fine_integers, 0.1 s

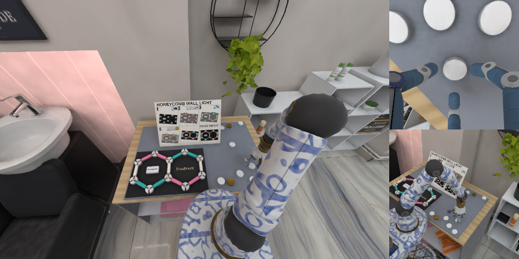R 367 -230 53, 0 0 -100, 86 51 0, 52, tips 0 -34 147, 29 17 146, -29 17 147. Base. Head -4 47. Camera 19 145 748, 68 -5 -73, -7 -100 0
36702,-23006,5318,-15587,-27243,-13,5160,0,-3419,14685,2896,1704,14633,-2903,1694,14651,0,0,0,-711,8235

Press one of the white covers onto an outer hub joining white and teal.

36728,-23077,4456,-15617,-27275,69,5180,0,-3360,14692,2910,1701,14627,-2833,1636,14651,3,6,-1,-733,8228
